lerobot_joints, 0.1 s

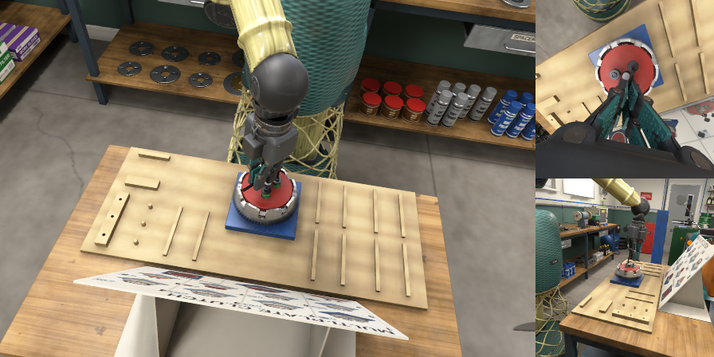R joints 152 0 30 98 -18 -61 74, 684 28 149, -3 -5 -100, 60 80 -5, 4. Torso joints 469. Camera 1171 104 752, -62 -8 -78, -23 97 8
{"j1.pos": 152.4, "j2.pos": -0.1, "j3.pos": 30.3, "j4.pos": 98.5, "j5.pos": -17.5, "j6.pos": -61.0, "j7.pos": 73.5, "grip.pos": 4, "t1.pos": 469.1}

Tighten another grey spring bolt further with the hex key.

{"j1.pos": 153.0, "j2.pos": -0.6, "j3.pos": 29.5, "j4.pos": 98.7, "j5.pos": -16.3, "j6.pos": -60.9, "j7.pos": 75.9, "grip.pos": 0, "t1.pos": 469.1}
